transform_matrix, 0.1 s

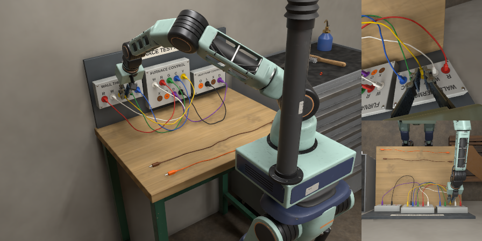R 706 268 168, 57 0 -82, -1 100 0, 11. Base. Camera -622 742 785, 77 -42 -48, -51 -86 -6
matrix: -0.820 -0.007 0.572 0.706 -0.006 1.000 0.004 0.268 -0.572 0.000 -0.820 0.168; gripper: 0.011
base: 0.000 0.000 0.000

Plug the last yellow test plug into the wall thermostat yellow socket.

matrix: -0.819 -0.008 0.574 0.712 -0.006 1.000 0.005 0.268 -0.574 0.000 -0.819 0.168; gripper: 0.000
